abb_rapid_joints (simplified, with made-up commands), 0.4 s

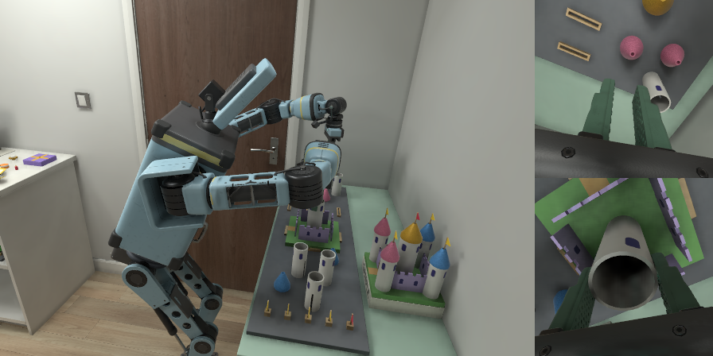R joints 124 11 -92 87 99 -90 101, 488 6 1010, 0 0 -100, 43 90 0, 53. L joints 134 39 -94 75 -77 102 -142, 576 285 1113, 0 0 -100, -2 100 0, 19. Torso joints 427. Base. Camera 258 -1063 1570, 4 92 -40, 100 -2 5
T_ROB_R: MoveAbsJ [123.9,11.0,-92.4,87.3,99.4,-89.7,101.3], v10, fine, tool0;
T_ROB_R: g_MoveTo 53.2;
T_ROB_L: MoveAbsJ [134.2,39.5,-94.2,75.4,-77.4,101.7,-142.3], v10, fine, tool0;
T_ROB_L: g_MoveTo 19.5;
Set_torso [426.7];
Set_base [0.0,0.0,0.0];

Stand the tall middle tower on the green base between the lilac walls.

T_ROB_R: g_MoveTo 70.2;
